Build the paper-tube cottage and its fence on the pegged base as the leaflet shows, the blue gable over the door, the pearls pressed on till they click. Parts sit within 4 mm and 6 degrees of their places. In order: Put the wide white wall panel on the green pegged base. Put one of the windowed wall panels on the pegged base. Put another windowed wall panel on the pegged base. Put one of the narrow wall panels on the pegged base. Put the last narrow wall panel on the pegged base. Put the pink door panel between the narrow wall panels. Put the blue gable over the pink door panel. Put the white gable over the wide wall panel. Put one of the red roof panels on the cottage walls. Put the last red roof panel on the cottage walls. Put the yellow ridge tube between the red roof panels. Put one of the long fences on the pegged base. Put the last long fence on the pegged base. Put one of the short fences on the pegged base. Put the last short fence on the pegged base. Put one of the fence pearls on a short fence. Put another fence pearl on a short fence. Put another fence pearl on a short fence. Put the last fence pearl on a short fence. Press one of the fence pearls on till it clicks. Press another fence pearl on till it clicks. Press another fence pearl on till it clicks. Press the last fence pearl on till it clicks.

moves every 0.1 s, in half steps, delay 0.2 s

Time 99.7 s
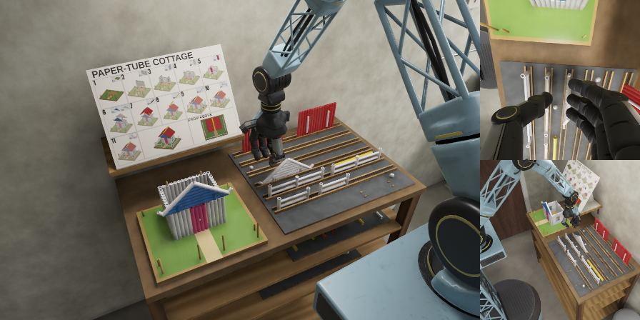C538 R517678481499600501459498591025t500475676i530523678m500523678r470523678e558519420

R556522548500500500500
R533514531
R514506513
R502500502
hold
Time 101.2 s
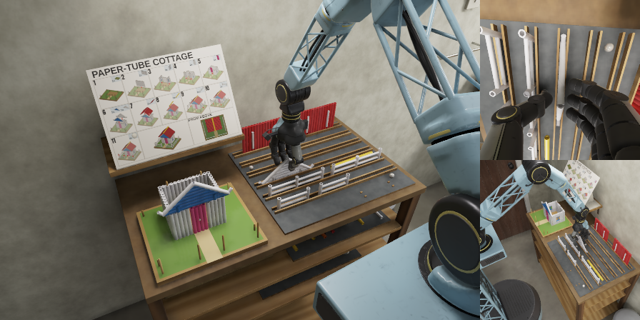C538 R533696495500600501460499591025t500475676i530523678m500523678r470523678e564534434

hold
Rt500502500i500498500m500498500r500498500
Rt500505500i500495500m500495500r500495500
Ri500495500r500495500
Rt500505500i500495500m500495500r500495500
Rt500505500i500495500m500495500r500495500
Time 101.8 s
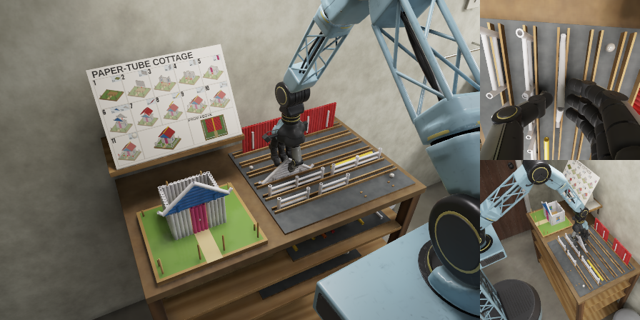C538 R533697495500600501460499591023t500475676i530522678m500522678r470523678e564534434

Rt500505500i500495500m500495500r500495500
Rt500505500i500495500m500495500r500494500
Rt500500501i500494500m500495500r500494500
Rt500502499i500498499m500499499r500499499
Rt500508496i500497498m500497498r500497498
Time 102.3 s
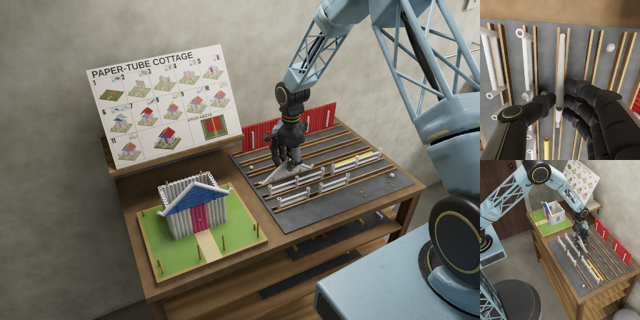C538 R533697495500600501460499591009t500482676i530514679m500514678r470515679e564534434

Rt500514494i500495497m500495497r500496497
Rt500514494i500494497m500494497r500494497
R500496500
R500474500i500493497
R494450496
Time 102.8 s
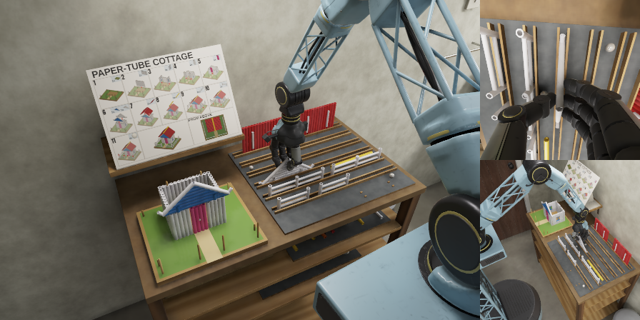C538 R533697495500600501460499591007t500483675i530513678m500513678r470513678e564534434

R476432489r500494498
R453428478
R433430470
R421432463
R417432461e470466457
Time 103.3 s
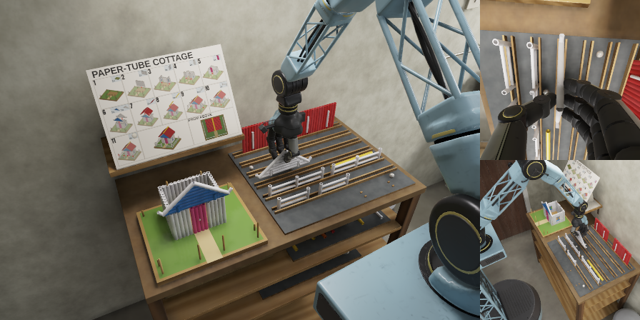C538 R529685493500600502460498592007t500484675i530513678m500514677r470514678e563526428

R415432461
R415436461
R411442461498500500500
R405448461
R403456459
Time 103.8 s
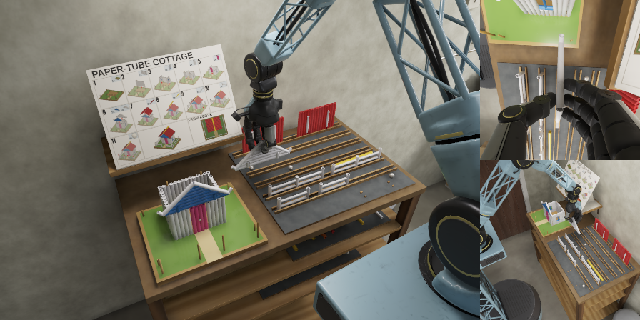C538 R510669485500600502460498592007t500484675i530513678m500514677r470514678e555517416

R400466458
R397474460
R395484460
R393492460
R393500460
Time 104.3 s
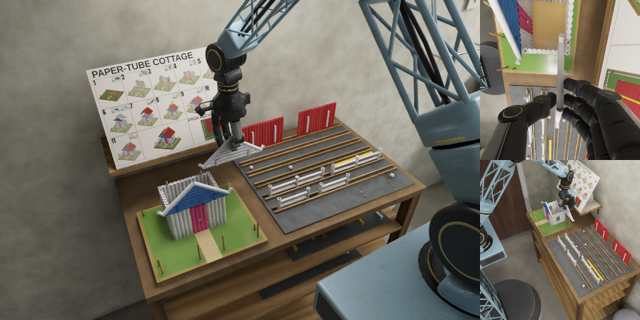C538 R483657473500600501460499592007t500484675i530513678m500514677r470514678e544515408

R395504462
R401504464
R413506467e456528498
R441516478
R470526489
